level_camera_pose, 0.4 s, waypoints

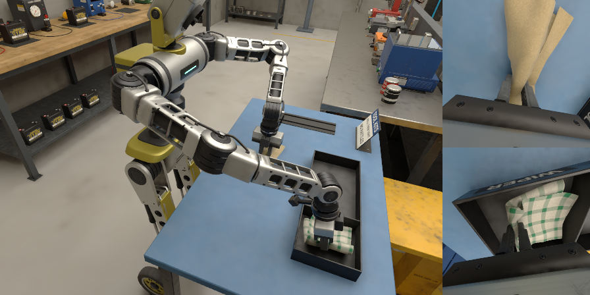R 320 684 479, 21 97 -8, 36 0 93, 10. L 203 702 892, 0 100 0, 91 0 -42, 20. Base. Camera 719, 2 60 80, 100 -4 0
R580671370521597492536500593010 L551676473500600500591500458020 B500500500

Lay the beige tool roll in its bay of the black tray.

R579672367521597492536500593006 L551676473500600500591500458011
